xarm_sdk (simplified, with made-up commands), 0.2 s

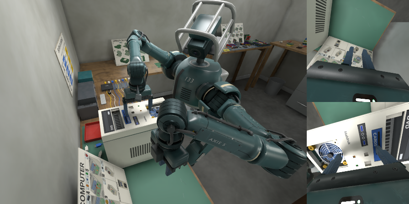R 391 76 295, 0 0 -100, 100 -2 0, 103. L 400 390 326, 0 0 -100, -14 99 0, 27. Base. Camera 534 601 759, -30 -74 -60, -93 37 2
right.set_servo_cartesian([390.7, 75.6, 295.1, 179.8, 0.1, 88.8])
right.set_gripper_position(794)
left.set_servo_cartesian([400.1, 389.5, 325.5, -179.9, -0.2, -172.0])
left.set_gripper_position(205)
base.move(0.0, 0.0, 0.0)

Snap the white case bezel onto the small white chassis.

right.set_servo_cartesian([390.5, 75.8, 297.5, 179.8, 0.2, 88.9])
right.set_gripper_position(506)
left.set_servo_cartesian([399.8, 389.7, 325.7, -179.9, -0.2, -172.0])
base.move(-0.2, 0.0, 0.0)
